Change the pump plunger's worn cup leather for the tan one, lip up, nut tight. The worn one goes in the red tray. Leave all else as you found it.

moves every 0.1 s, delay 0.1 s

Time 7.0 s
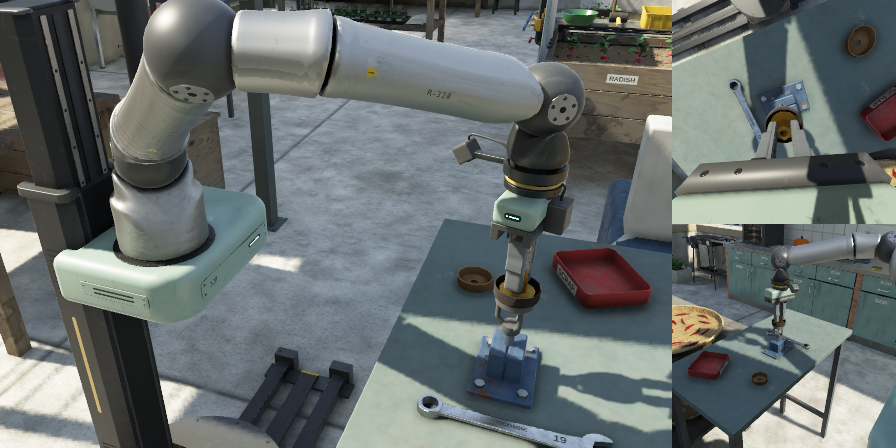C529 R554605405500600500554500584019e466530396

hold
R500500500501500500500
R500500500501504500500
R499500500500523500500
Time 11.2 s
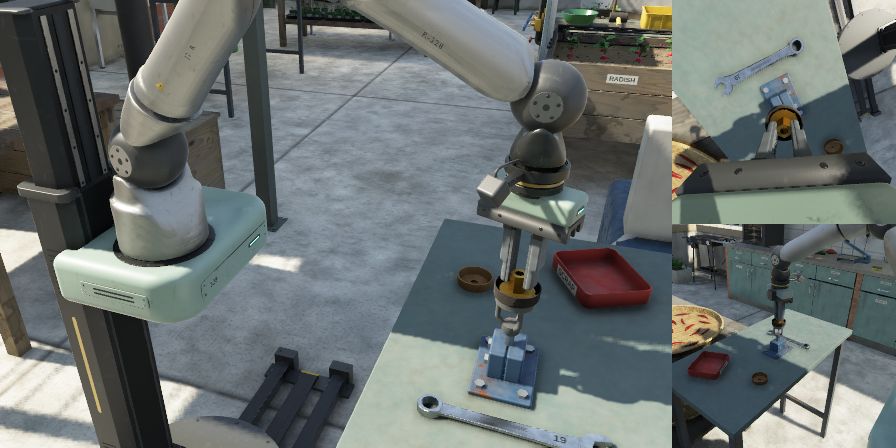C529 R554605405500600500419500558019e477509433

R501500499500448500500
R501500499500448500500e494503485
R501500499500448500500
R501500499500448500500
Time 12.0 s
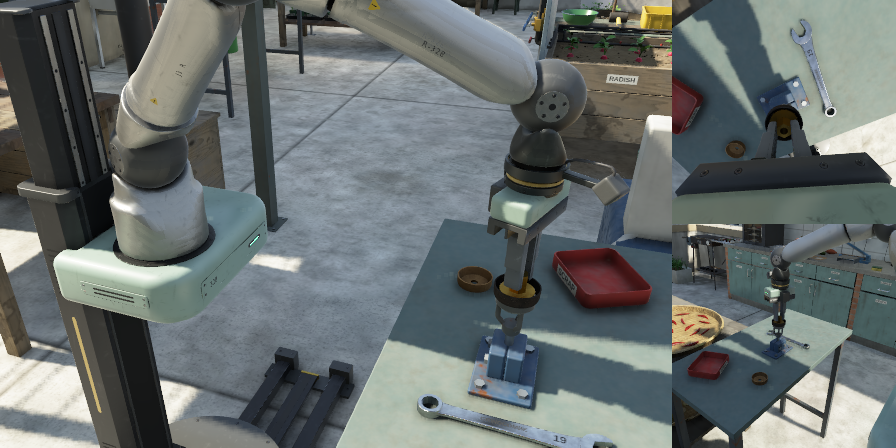C529 R554605405500600500442500418019e472512422

R501500499500448500500
R501500499500448500500
R501500499500448500500e495509483
R501500500500448500500
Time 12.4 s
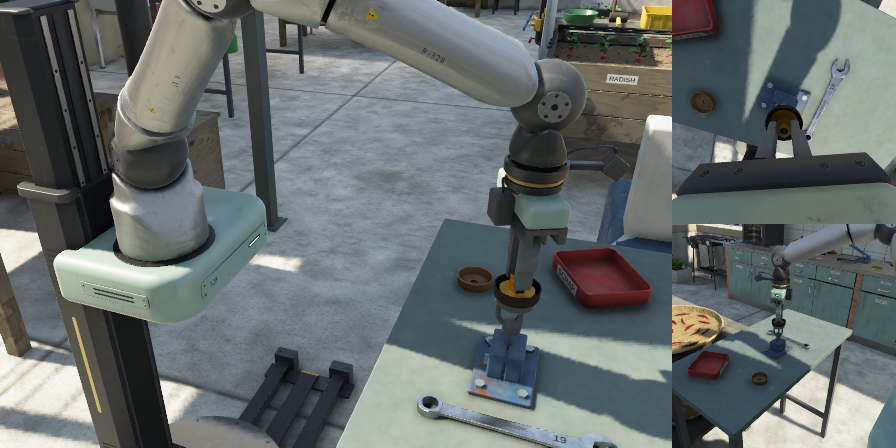C529 R554605405500600500517500401019e470514416

R501500500500448500500
R501500500500448500500
R501500500501447500500e496512483
R501500500501447500500
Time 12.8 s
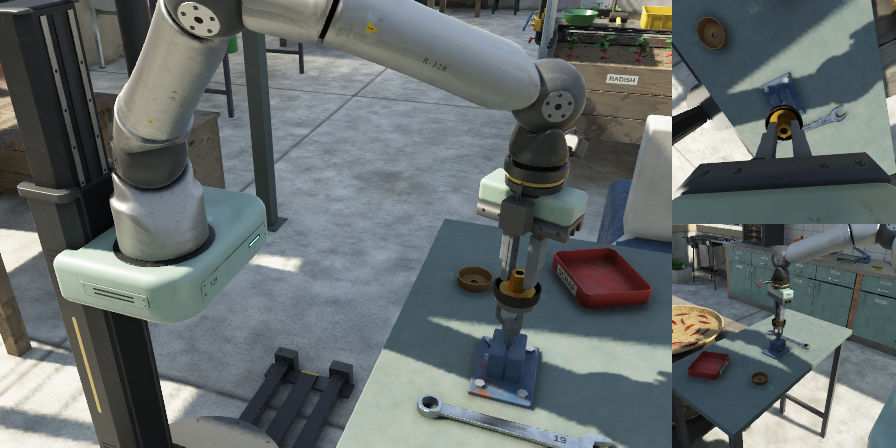C529 R554605405500600500582500443019e468518410

R501500500500448500500
R501500500500449500500e496513484
R501500500500448500500
R501500500501448500500
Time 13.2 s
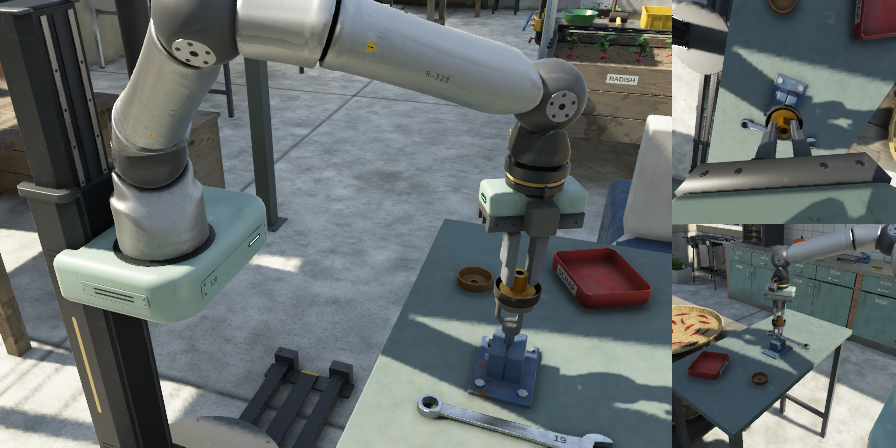C529 R554605405500600500598500517019e467523403

R501500500501448500500
R501500500500451500500e497515487
R500500500500463499500
R500500500500477500510
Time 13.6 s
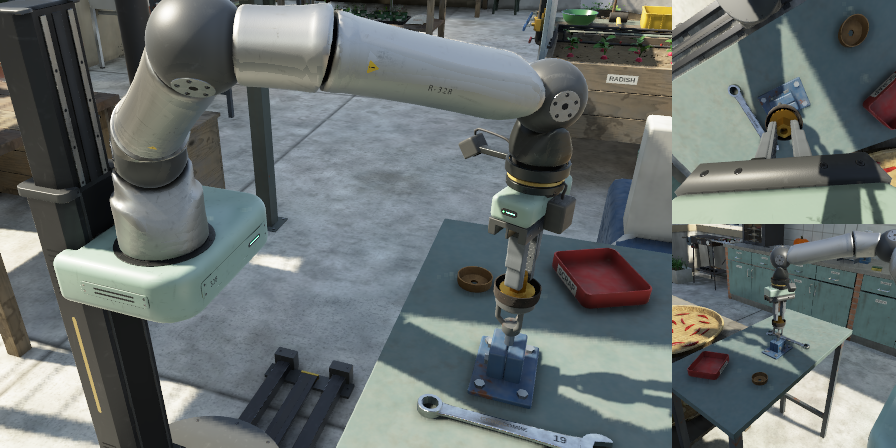C529 R554604405500600500561500579019e466529397

R500500500500490500500
hold
R500500500
R500500500500503500500
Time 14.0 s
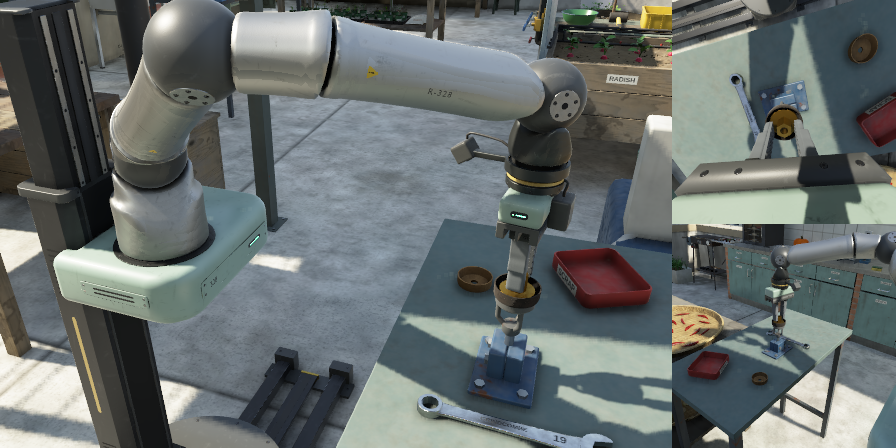C529 R554604405500600500549500587029e466531396

R500500500500523500500
R500500500500544500500
R500500501500553500500e502487512
R500500501500555500500
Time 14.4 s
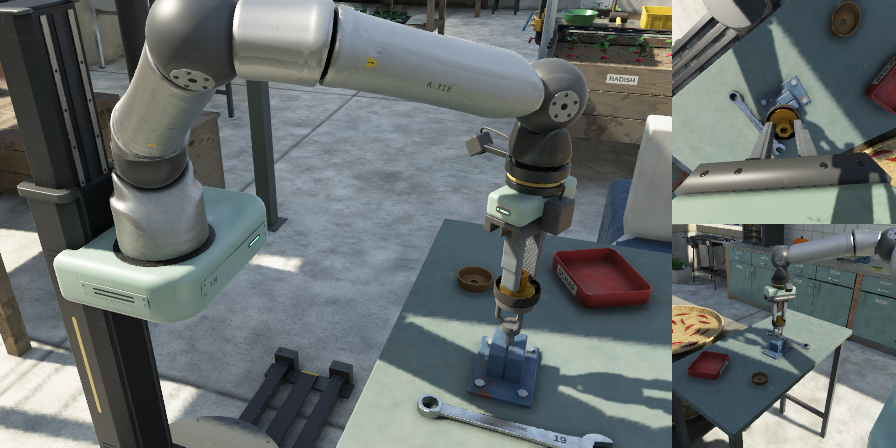C529 R554604405500600500582500558029e466528398

R500500500500555500500
R501499500500555500500
R500500500500555500500e503489513
R500500500500554500500
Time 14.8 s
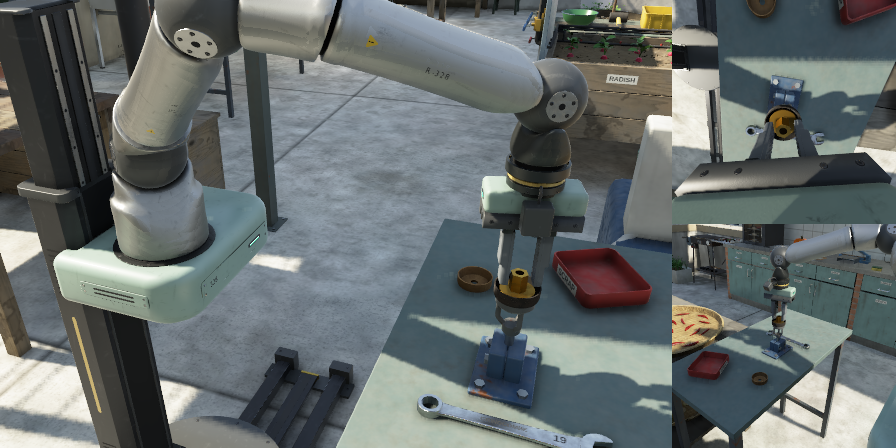C529 R555604405500600500598500478029e467522405

R500500500500554500500
R500499500500555500500
R500500500500555500500
R500500500500555500500e504492514
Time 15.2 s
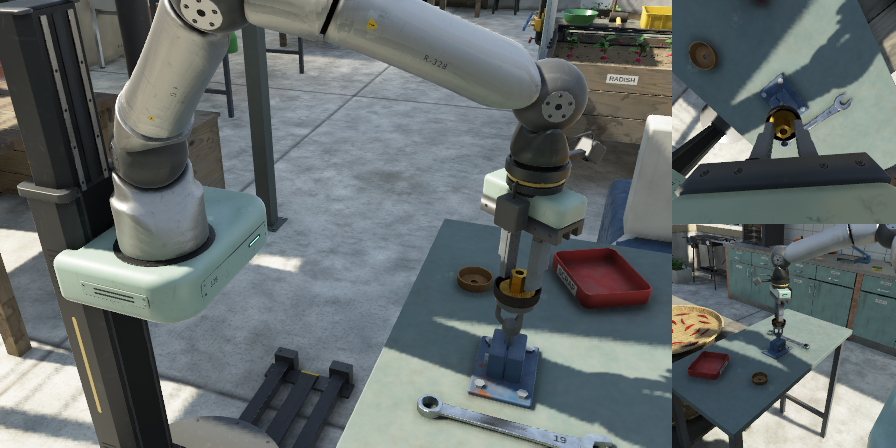C529 R554604405500600500549500413029e469517411

R500500500500555500500
R500500500500554500500
R500500500500554500500
R500500500500555500500e505495513
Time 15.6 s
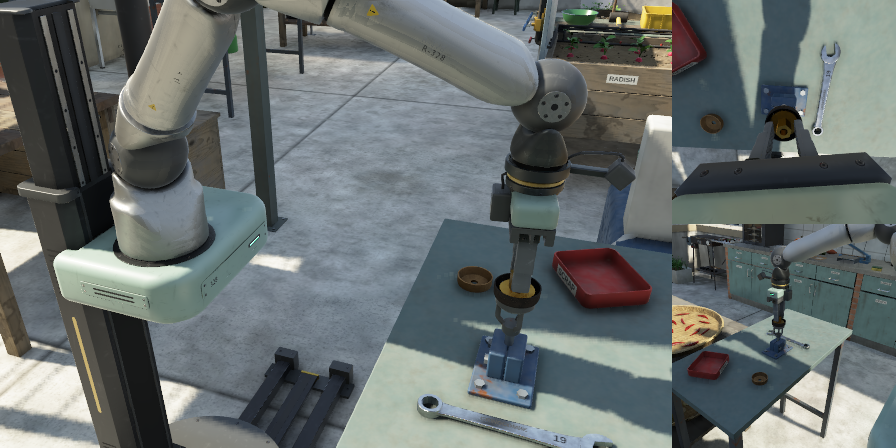C529 R554604405500600500469500405029e471513418

R500500500500555500500
R500500500500555500500
R500500500500554500500
R500499500500554500500
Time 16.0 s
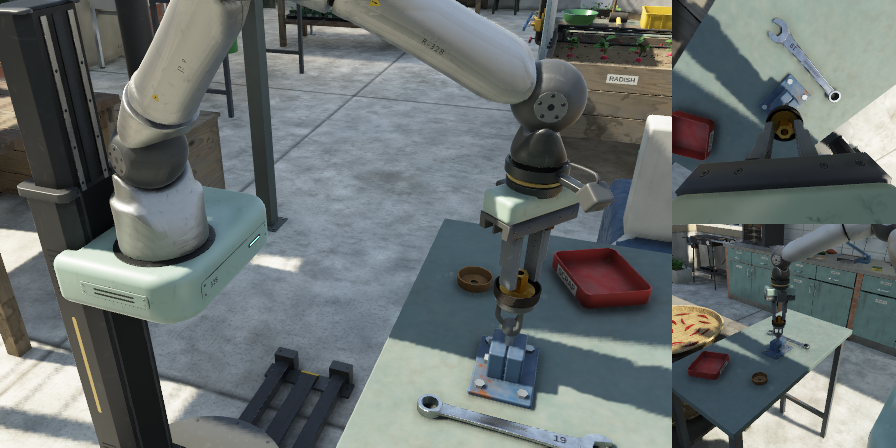C529 R554605405500600500409500460029e473511425

R500500500500555500500e505497511
R500500500500555500500
R499500499500555500500
R500500501500553500500
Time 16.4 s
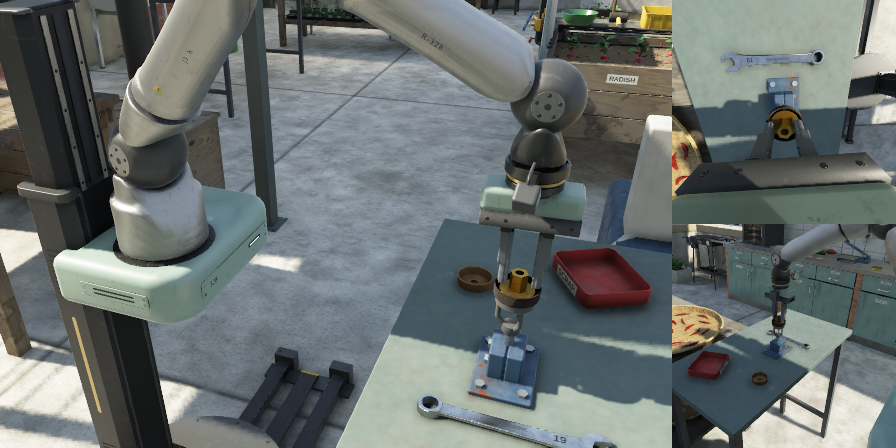C529 R554604404500600500409500541029e476509430

R500500500500544500500
R500500500500533500500
R500500500500518500500
hold
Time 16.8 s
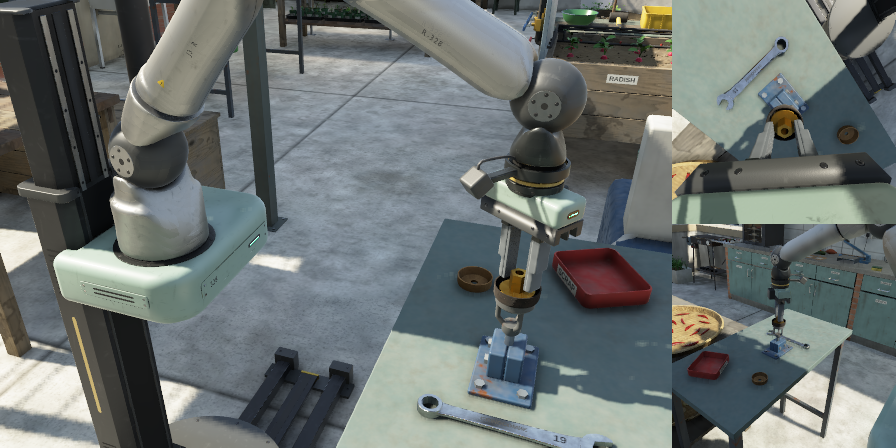C529 R554604405500600500447500585029e478509435

hold
R500500500500500500471
hold
hold
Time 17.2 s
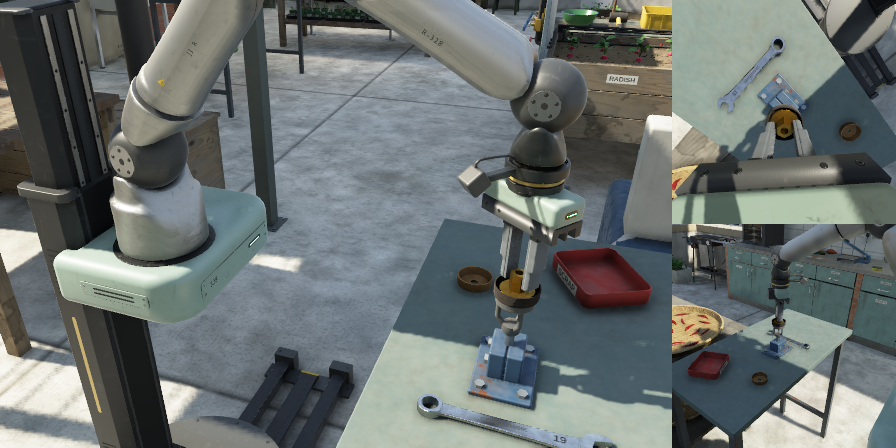C529 R554604405500600500449500586019e478509436

hold
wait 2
R500500499500476500500e496501491
R500500499500453500500
R500500499500446500500
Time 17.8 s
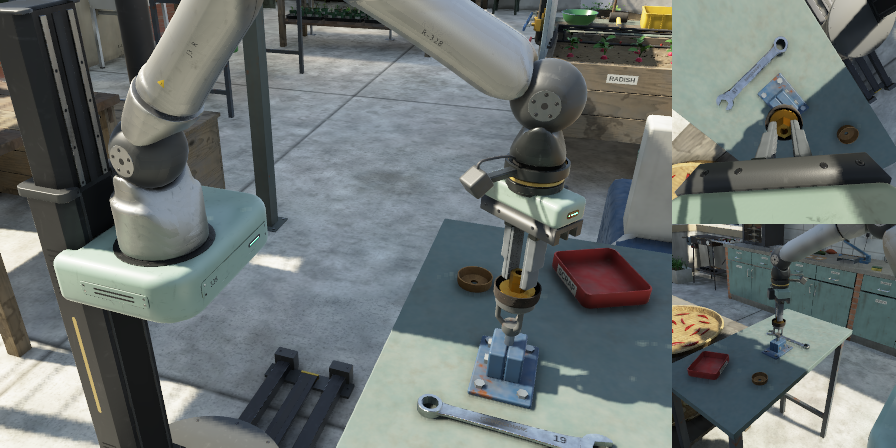C529 R554604405500600500437500578019e477509434

R501500499500445500500
R501500499500445500500
R501500499500445500500e493504484
R501500499500445500500
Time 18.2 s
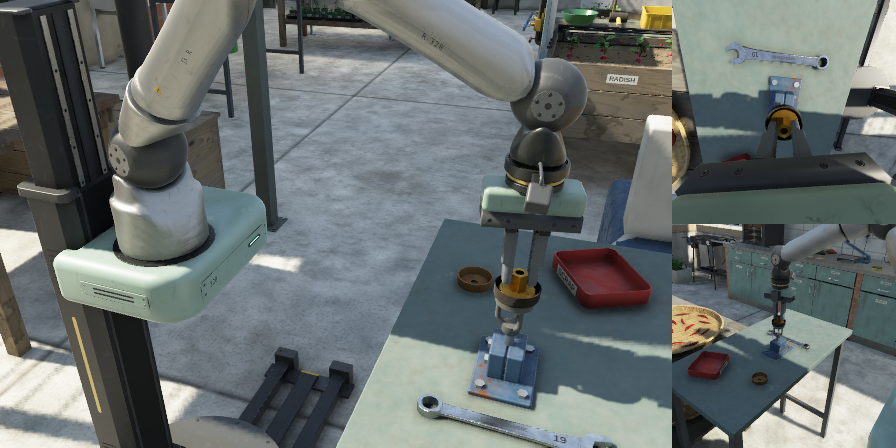C529 R554604405500600500400500507019e475510429

R501500499500445500500
R501500499500445499500
R501500499500444499500
R501500499500444500500e494507483
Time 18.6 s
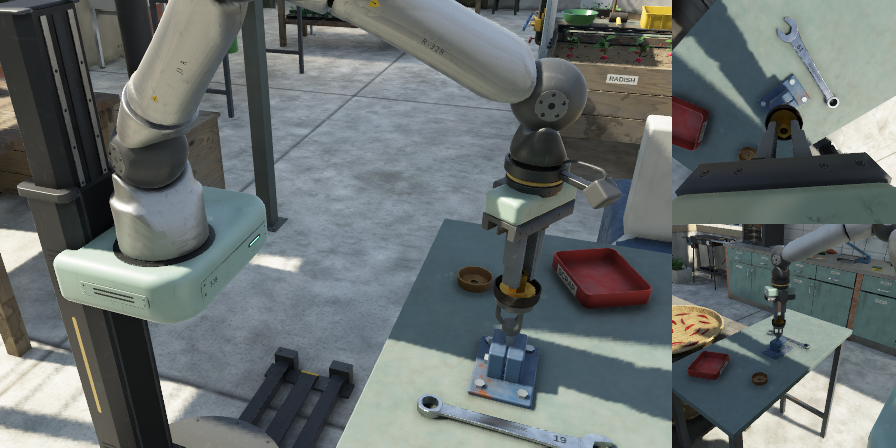C529 R554604405500600500428500431019e472511423

R501500499500445500500
R501500499500445500500
R501500499500445500500
R501500500500445500500e495509483
